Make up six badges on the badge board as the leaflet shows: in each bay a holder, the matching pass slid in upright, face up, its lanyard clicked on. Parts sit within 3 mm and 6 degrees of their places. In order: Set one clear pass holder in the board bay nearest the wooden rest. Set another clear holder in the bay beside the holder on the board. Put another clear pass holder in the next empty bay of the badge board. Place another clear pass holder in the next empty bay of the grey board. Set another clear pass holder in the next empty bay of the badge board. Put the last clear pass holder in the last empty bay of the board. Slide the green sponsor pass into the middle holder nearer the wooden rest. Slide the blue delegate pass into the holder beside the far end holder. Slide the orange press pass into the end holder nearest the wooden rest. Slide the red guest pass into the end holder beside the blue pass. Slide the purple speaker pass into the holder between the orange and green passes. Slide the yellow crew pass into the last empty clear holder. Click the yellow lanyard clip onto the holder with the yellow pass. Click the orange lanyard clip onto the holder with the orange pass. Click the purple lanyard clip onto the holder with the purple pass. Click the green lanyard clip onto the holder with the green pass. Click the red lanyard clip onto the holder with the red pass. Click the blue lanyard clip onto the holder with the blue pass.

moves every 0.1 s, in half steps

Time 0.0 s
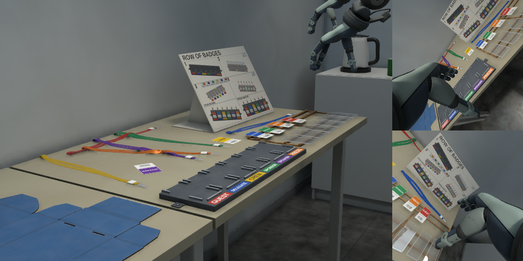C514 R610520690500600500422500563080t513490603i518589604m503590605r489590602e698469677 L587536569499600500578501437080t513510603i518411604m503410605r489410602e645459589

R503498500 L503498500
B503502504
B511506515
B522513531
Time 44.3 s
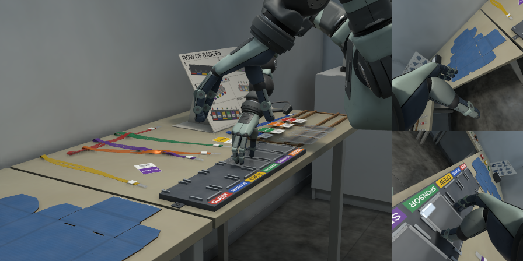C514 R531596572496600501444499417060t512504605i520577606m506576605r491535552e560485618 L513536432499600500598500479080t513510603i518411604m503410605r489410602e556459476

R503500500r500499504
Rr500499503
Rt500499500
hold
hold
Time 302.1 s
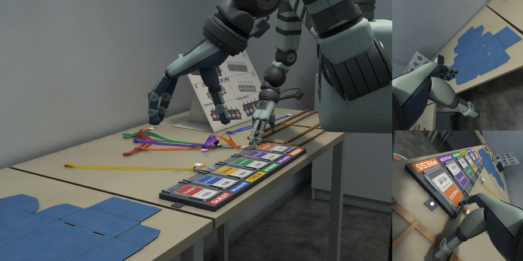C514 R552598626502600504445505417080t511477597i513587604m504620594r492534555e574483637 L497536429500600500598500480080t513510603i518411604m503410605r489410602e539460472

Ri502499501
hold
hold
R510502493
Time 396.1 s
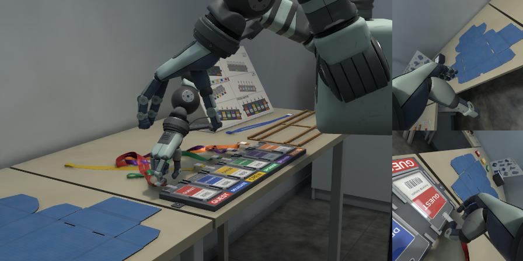C514 R481596530500600500445500417015t514520592i514559592m505537562r492534556e526492575 L494536424499600500598500479080t513510603i518411604m503410605r489410602e536459467

R455494533
R468498524
R488496511
R501498504
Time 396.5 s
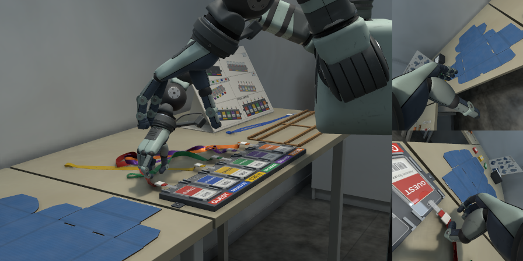C514 R474596534500600500445500416015t514520591i514559592m505537562r492534556e525494578 L493536424500600500598500479080t513510603i518411604m503410605r489410602e536459467

hold
hold
R508484511500498500500
R517462527500496500500
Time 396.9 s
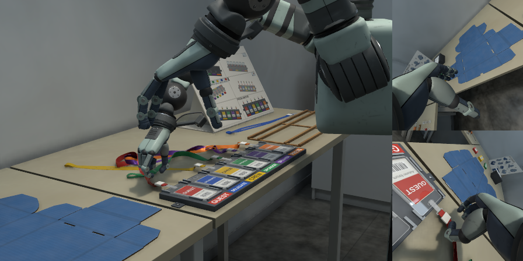C514 R474595535500600500445500416015t514520591i514559592m505537562r492534556e525493579 L494536423500600500598500479080t513510603i518411604m503410605r489410602e536459467

R535454551500490500500
R551458572500480500500
R559470586500472500500
R562482594499468498500
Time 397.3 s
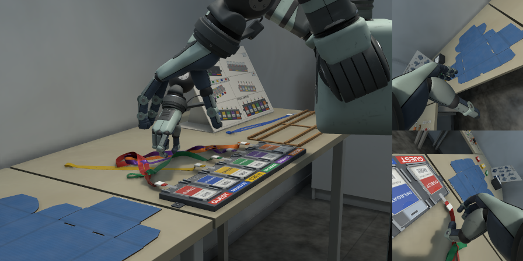C514 R483586549500600501457501410015t514520591i514559592m505537562r492534556e532484588 L494536424499600500598500479080t513510603i518411604m503410605r489410602e536459467

R563492595499468498500
R563498595499466498500
R562498594500466500500
R562500594500466500500
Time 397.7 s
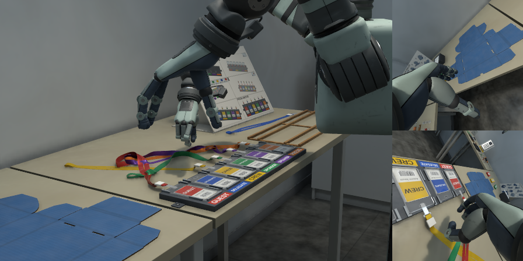C514 R496585569500600500480500402015t514520591i514559592m505537562r492534556e538481599 L494536424500600500598500479080t513510603i518411604m503410605r489410602e536459467

R562500594500466500500
R563500595499466498500
R563498595500466500500
R562498594502466499500
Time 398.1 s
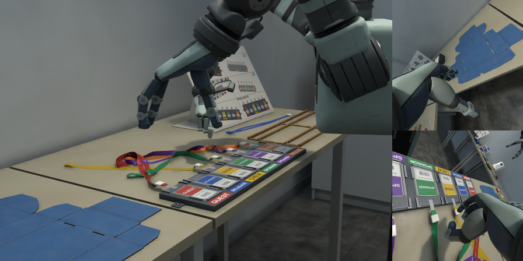C514 R509585589500600500504500400015t514520591i514559592m505537562r492534556e542481607 L494536424500600500598500479080t513510603i518411604m503410605r489410602e536459467

R562500594502466499500
R561500592500466500500
R561500592500466500500
R562500594502466499500
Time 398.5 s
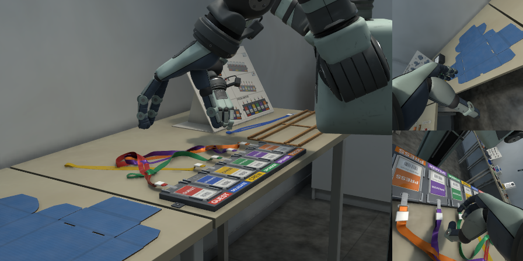C514 R522585609499600500529500404015t514520591i514559592m505537562r492534556e544482611 L494536424499600500598500479080t513510603i518411604m503410605r489410602e536459467

R562500594502466499500
R562500594500466500500
R561500592500466500500
R563500592502466499500
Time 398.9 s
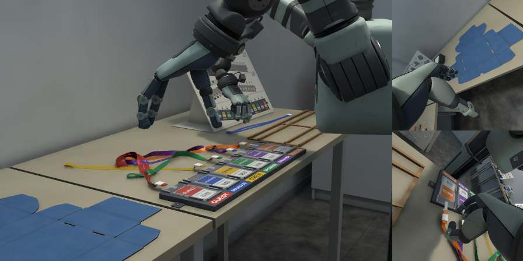C514 R534586629500600500552500414015t514520591i514559592m505537562r492534556e543485614 L494536424499600500598500479080t513510603i518411604m503410605r489410602e536459467

R563502592502468499500
R561508592500468500500
R553514578500474500500
R539520556500484500500e490544520
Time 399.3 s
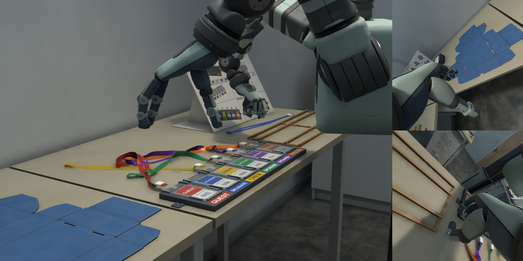C514 R547587648500600500569500428015t514520591i514559592m505537562r492534556e541493618 L494536424499600500598500479080t513510603i518411604m503410605r489410602e536459467

R524518532502492499500e491536514
hold
hold
R500498497
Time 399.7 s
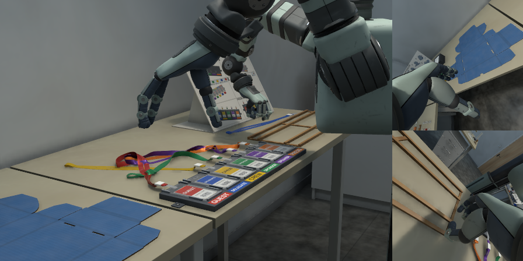C514 R549590652500600500572500431015t514520591i514559592m505537562r492534556e540497620 L494536424499600500598500479080t513510603i518411604m503410605r489410602e536459467

hold
B499497500
B497489500
B495479500
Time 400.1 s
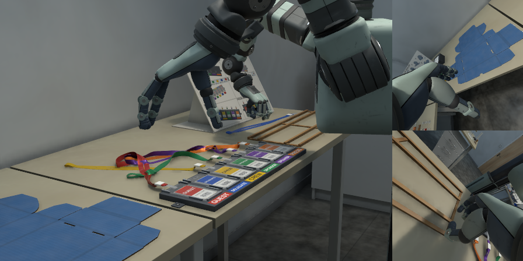C514 R550589653501600501572500431015t514520591i514559592m505537562r492534556e541497621 L494537425500600500598500479080t513510603i518411604m503410605r489410602e537459469

B493470500
B490461499
B488453499
B486445500
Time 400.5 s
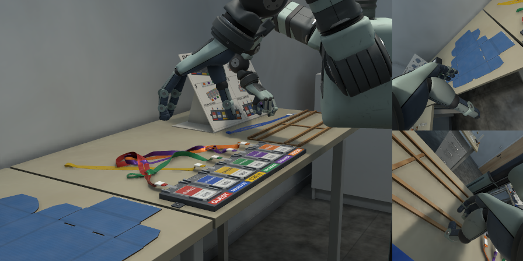C514 R557590668501600500572500430015t514520591i514559592m505537562r492534556e548497636 L501536440500600500598500479080t513510603i518411604m503410605r489410602e544459483

B485441500
B484438500
B484435500
B484434500
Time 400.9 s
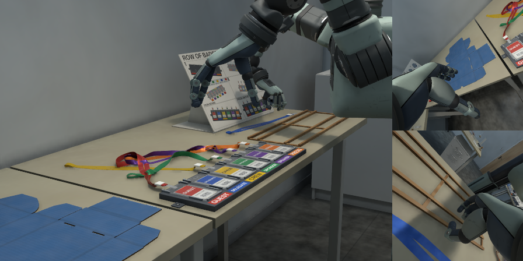C514 R569590692500600500572500430015t514520591i514559592m505537562r492534556e560497660 L514536464499600500598500479080t513510603i518411604m503410605r489410602e556459507

B484434500
B484438500
B485441499
B487447499
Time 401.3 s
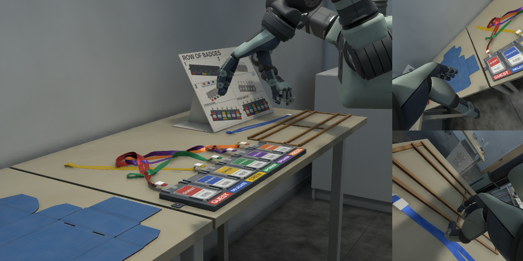C514 R582590717500600500572500430015t514520591i514559592m505537562r492534556e572497685 L526536490499600499598500479080t513510603i518411604m503410605r489410602e568459532

B488453500
B490462500
B492470500
B495479500
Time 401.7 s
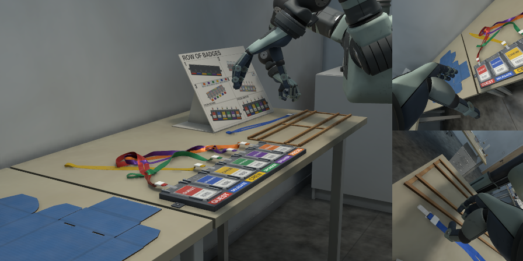C514 R590590733500600500572500430015t514520591i514559592m505537562r492534556e580497700 L534536505499600499598500479080t513510603i518411604m503410605r489410602e575459548

B498489500
hold
hold
hold
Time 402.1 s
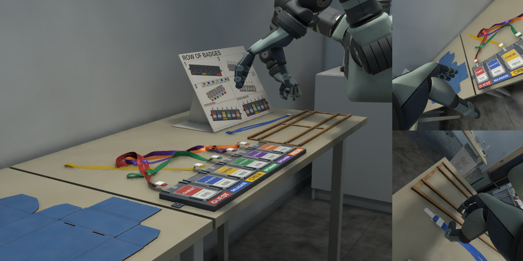C514 R590590735501600500572500430015t514520591i514559592m505537562r492534556e581497703 L534536507500600500598500479080t513510603i518411604m503410605r489410602e577459550

hold
hold
hold
hold
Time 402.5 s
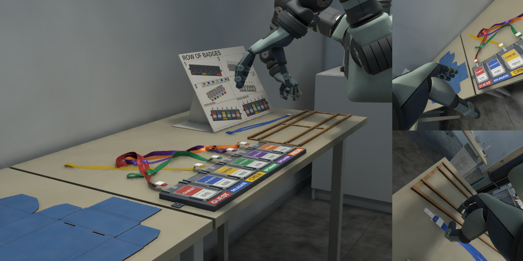C514 R591590735500600500572500430015t514520591i514559592m505537562r492534556e581497703 L535536508499600500598500479080t513510603i518411604m503410605r489410602e577459550

hold
R500518497
R500538497
R500544497
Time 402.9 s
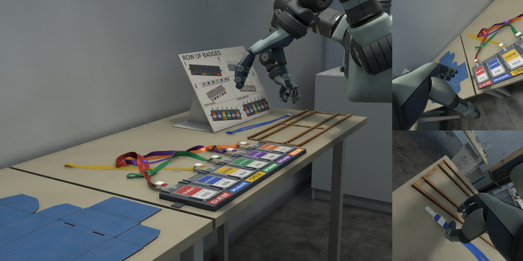C514 R590594735500600500572500430015t514520591i514559592m505537562r492534556e581500704 L534536507499600500598500479080t513510603i518411604m503410605r489410602e577459550

R500538497
R500522497
R500506497
hold
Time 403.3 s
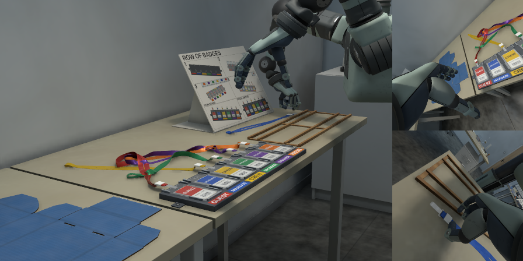C514 R590599735501600500572500430015t514520591i514559592m505537562r492534556e580504705 L534536508500600500598500479080t513510603i518411604m503410605r489410602e577459550

hold
hold
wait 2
R500498497
hold
